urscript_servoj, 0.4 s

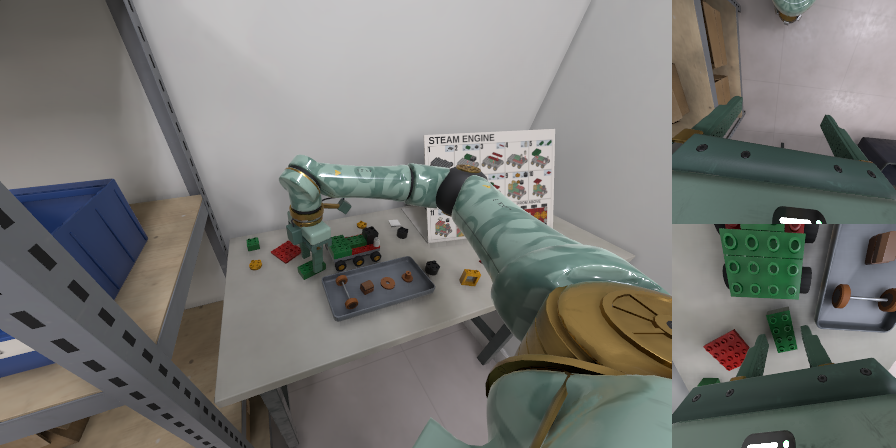R joints 99 54 -82 104 -131 114 109, 534 -274 39, -1 0 -100, -99 12 1, 46. L joints 75 140 -54 139 147 -99 94, 225 463 152, 0 -1 -100, -86 50 0, 110. Torso joints 181. Base. Head -42 36. Camera 206 -58 428, 60 -54 -59, -67 -74 0
servoj([1.7236, 0.9361, -1.4280, 1.8135, -2.2884, 1.9939, 1.9009]) # right
rq_move(147) # right
servoj([1.3140, 2.4426, -0.9381, 2.4192, 2.5689, -1.7265, 1.6468]) # left
rq_move(0) # left
set_torso([0.181])
set_base([0.000, 0.000, 0.0000])
set_head([-0.7327, 0.6273])

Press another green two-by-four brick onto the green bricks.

servoj([1.6998, 0.9304, -1.4289, 1.8055, -2.2953, 1.9696, 1.9104]) # right
set_head([-0.7329, 0.6260])
